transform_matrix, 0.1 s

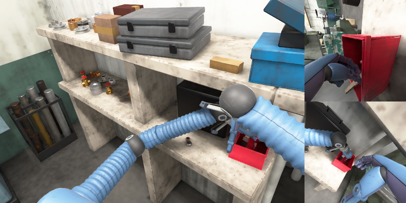R 631 -43 296, 0 0 -100, 100 0 0, 116, tips 15 -27 139, 23 111 142, 6 111 142, -11 111 137. L 916 20 80, 70 5 -71, 4 99 10, 15, tips 14 -27 144, 23 -58 142, 6 -56 142, -9 -36 57. Camera 98 -236 816, 54 63 -55, 71 -70 -10
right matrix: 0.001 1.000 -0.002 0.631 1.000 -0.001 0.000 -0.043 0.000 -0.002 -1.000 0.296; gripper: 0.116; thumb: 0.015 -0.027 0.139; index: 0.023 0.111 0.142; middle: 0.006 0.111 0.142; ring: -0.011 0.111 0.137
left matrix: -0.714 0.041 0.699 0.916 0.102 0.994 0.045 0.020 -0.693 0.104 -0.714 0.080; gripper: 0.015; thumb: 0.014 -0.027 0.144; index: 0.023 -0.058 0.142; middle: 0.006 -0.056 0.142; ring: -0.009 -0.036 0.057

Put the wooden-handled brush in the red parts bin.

right matrix: 0.001 1.000 -0.001 0.632 1.000 -0.001 -0.001 -0.043 -0.001 -0.001 -1.000 0.296
left matrix: -0.716 0.042 0.696 0.917 0.103 0.994 0.046 0.020 -0.690 0.104 -0.716 0.077; gripper: 0.001; thumb: 0.016 -0.043 0.144; index: 0.022 -0.051 0.140; middle: 0.006 -0.049 0.139
